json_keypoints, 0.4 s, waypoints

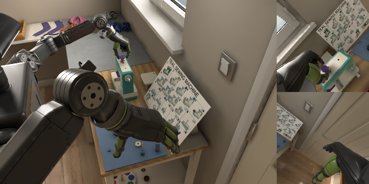R 360 -334 511, 0 0 -100, 100 0 0, 96, tips 15 -12 123, 21 106 124, 4 106 125, -13 107 122, -28 104 102. L 502 471 248, -1 1 -100, -96 27 1, 20, tips 15 -22 124, 15 -71 126, 6 -43 74, -10 -41 66, -22 -39 59. Base. Camera 261 -632 930, 22 73 -64, 96 -30 -1
{"right": {"points": [359.9, -334.0, 630.9, 301.7, -333.8, 511.0, 417.7, -334.0, 510.9], "thumb": [15.0, -11.9, 123.1], "index": [21.1, 105.6, 124.2], "middle": [4.0, 106.2, 125.3], "ring": [-12.5, 106.7, 121.6], "little": [-28.1, 104.3, 102.2]}, "left": {"points": [502.4, 470.5, 368.5, 482.5, 476.7, 248.6, 520.8, 466.2, 248.3], "thumb": [15.1, -22.4, 124.5], "index": [15.2, -71.0, 125.7], "middle": [6.4, -43.2, 74.0], "ring": [-9.8, -40.8, 65.7], "little": [-21.6, -39.4, 59.1]}, "base": [0.0, 0.0, 0.000]}

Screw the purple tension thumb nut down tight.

{"right": {"points": [359.7, -334.5, 630.8, 301.7, -334.3, 510.9, 417.7, -334.4, 510.8]}, "left": {"points": [501.3, 471.9, 368.5, 483.3, 462.8, 248.5, 518.7, 480.1, 248.4], "thumb": [15.0, -22.5, 124.5], "index": [15.1, -71.4, 125.8], "middle": [6.4, -43.9, 73.7], "ring": [-9.8, -40.0, 65.9], "little": [-21.4, -39.4, 58.5]}}
